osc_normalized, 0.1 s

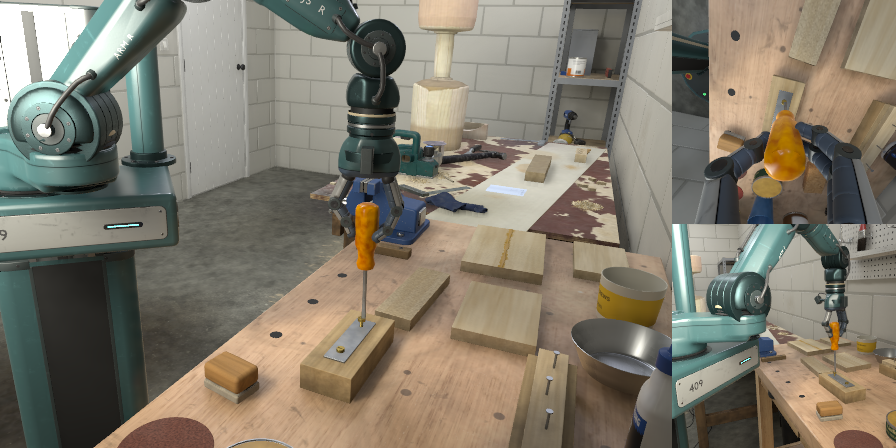R 292 414 183, 0 0 -100, 48 88 0, 19, tips 0 -18 121, 10 17 122, -10 15 122. Camera 890 146 417, -88 33 -33, 34 94 3

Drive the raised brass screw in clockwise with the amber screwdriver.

[-0.001, -0.002, 0.000, 0.001, -0.001, -0.315, 0.91, 0.000, 0.000, 0.000, 0.000, 0.000, 0.000, 0.000, 0.000, 0.000]
